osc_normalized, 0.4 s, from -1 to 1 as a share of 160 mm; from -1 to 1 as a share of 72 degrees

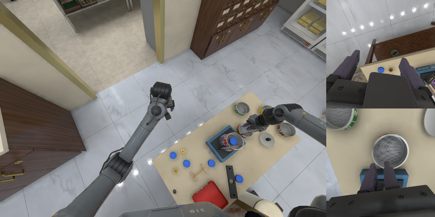R 342 -586 96, -1 1 -100, -79 -61 0, 19. L 463 -28 261, 0 0 -100, 0 -100 0, 94. Base. Camera 216 -6 913, 36 -4 -93, -11 -99 0

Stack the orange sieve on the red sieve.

[-0.303, -0.265, -0.175, -0.002, -0.001, -0.129, 0.60, 0.000, 0.000, 0.000, 0.000, 0.000, 0.000, -1.00, 0.000, 0.000, 0.000]
